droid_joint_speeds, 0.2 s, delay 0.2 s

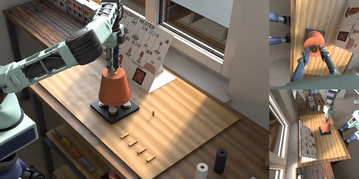R joints 55 61 85 98 -62 81 -71, 527 -38 247, 0 0 -100, 94 35 0, 38. Torso joints 356. Base. Camera -378 -1082 1217, 55 56 -62, 71 -70 0

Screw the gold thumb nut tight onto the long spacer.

[0.01, 0.19, 0.17, 0.00, -0.16, 0.17, -1.83, 0.73, 0.002, 0.000, 0.000, 0.00]
